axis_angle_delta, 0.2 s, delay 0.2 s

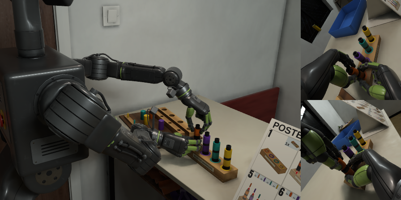R 594 19 821, 96 0 -28, 0 -100 0, 17, tips 15 31 124, 23 63 125, 5 63 125, -10 43 56, -22 42 51. L 601 19 871, 3 0 -100, -64 77 -2, 17, tips 15 -30 124, 24 -62 125, 6 -62 125, -10 -43 56, -22 -42 51. Base. Camera -164 -784 1405, 53 77 -36, 83 -56 2

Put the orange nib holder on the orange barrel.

right position: 0.0 0.0 0.0; rotation: 0.51 -0.50 -0.70 0.1; gripper: 0.3; thumb: 0.3 2.9 -1.2; index: -0.2 -1.4 -0.5; middle: 0.0 -1.5 -0.7; ring: 0.0 0.0 0.0; little: 0.1 0.0 0.0
left position: 0.2 0.0 0.0; rotation: -0.03 -0.01 -1.00 33.8; gripper: 0.3; thumb: 0.1 -1.1 -0.3; index: -0.1 0.5 -0.1; middle: 0.0 0.5 -0.2; ring: 0.0 0.0 0.0; little: 0.1 0.1 0.1
